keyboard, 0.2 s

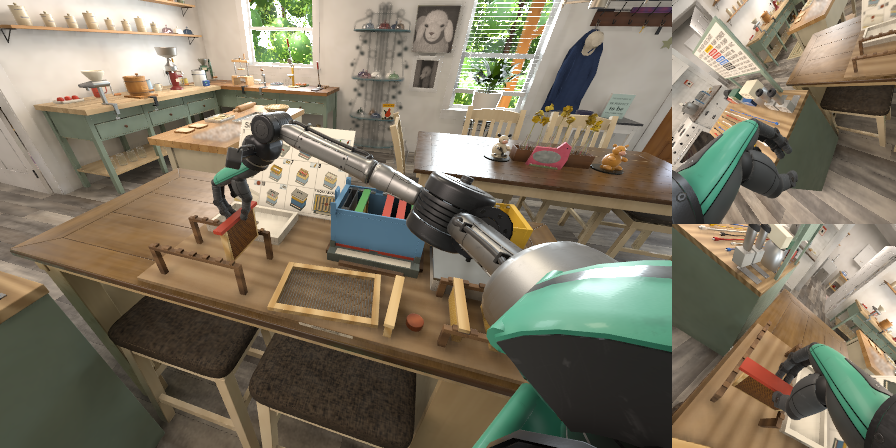R -215 319 511, 0 100 0, -96 0 29, 16, tips 15 32 124, 24 63 125, 6 63 125, -10 42 57, -22 41 51. L -524 147 -34, 0 100 0, 59 0 -81, 25, tips 15 -26 125, 24 -67 126, 7 -67 126, -10 -40 66, -21 -39 59. Base. Head -36 32. Camera 1419, 1 56 83, 100 -2 0

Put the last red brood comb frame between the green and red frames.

R> d1 r26 x15
